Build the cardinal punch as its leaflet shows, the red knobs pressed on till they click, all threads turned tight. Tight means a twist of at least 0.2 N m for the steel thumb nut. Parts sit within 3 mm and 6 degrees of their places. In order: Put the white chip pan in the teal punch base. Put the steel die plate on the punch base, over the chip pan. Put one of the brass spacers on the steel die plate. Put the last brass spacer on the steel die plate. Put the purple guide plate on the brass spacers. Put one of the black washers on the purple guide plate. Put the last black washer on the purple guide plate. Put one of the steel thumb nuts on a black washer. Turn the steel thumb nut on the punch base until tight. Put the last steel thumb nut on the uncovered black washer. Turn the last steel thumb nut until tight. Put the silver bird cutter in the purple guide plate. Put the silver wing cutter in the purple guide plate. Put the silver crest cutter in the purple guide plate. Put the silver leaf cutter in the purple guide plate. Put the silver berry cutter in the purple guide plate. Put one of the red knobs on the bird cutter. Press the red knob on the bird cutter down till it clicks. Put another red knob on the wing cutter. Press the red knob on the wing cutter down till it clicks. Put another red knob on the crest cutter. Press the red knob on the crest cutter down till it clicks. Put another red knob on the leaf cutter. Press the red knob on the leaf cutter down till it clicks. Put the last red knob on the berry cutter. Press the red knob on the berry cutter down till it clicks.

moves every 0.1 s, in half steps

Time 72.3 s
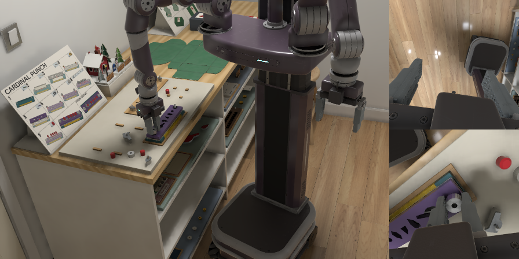C534 R446747613500600500418500443024e449620616 L584679509500600499421500561094e585577562

R502502501498612499500
R501502503498614499500e495502498 Le500502500
R501502503498614499500
R501502503500614500500
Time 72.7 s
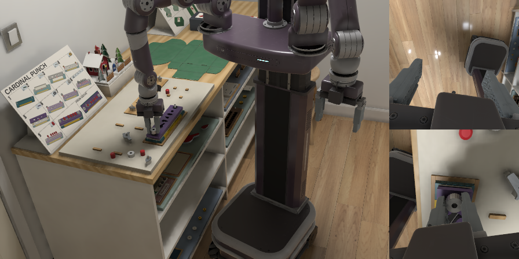C534 R446747613500600500402500521024e449620616 L584679509500600499421500561094e585577562

R501502503500614500500
R501502503498614499500
R501502503498612499500
R499502502500612500500
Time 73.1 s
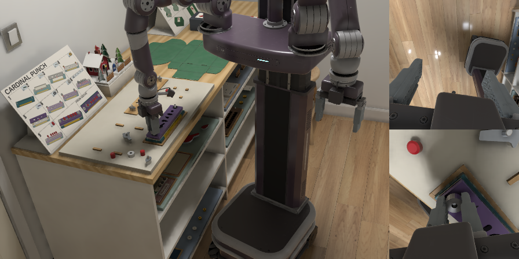C534 R446747613500600500450500587024e449620616 L584679509500600499421500561094e585577562

R499502502500614500500
R499502502498616499500
R501502503498614499500
R501502503498614499500
